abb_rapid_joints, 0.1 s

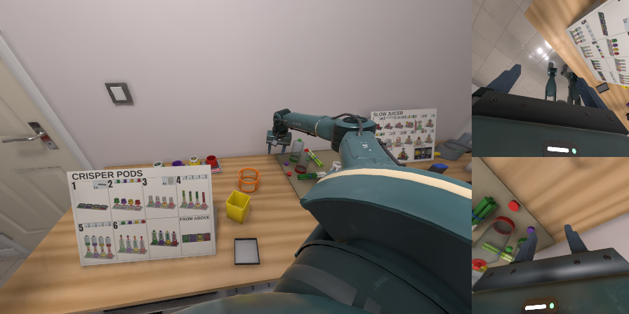R joints 80 71 -93 54 -93 69 -142, 467 -657 114, 11 -16 -98, 81 59 0, 55. L joints 129 42 -111 89 118 -97 43, 472 234 386, 0 0 -100, 0 -100 0, 110. Torso joints 426. Base. Head -41 36. Camera 95 -59 570, 61 -53 -59, -66 -75 0
T_ROB_R: MoveAbsJ [79.8,70.6,-92.6,53.5,-92.9,69.3,-141.7], vmax, fine, tool0;
T_ROB_R: g_MoveTo 55.0;
T_ROB_L: MoveAbsJ [128.6,42.4,-110.9,88.7,117.5,-97.3,42.8], vmax, fine, tool0;
T_ROB_L: g_MoveTo 110.0;
Set_torso [426.2];
Set_base [0.0,0.0,0.0];
Set_head [-41.0,35.8];

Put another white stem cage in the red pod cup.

T_ROB_R: MoveAbsJ [79.9,70.5,-92.6,53.6,-93.2,69.5,-141.5], vmax, fine, tool0;
T_ROB_L: MoveAbsJ [128.5,42.6,-110.9,88.6,117.4,-97.2,42.6], vmax, fine, tool0;
Set_base [-3.1,-2.9,-1.1];
Set_head [-41.2,35.8];
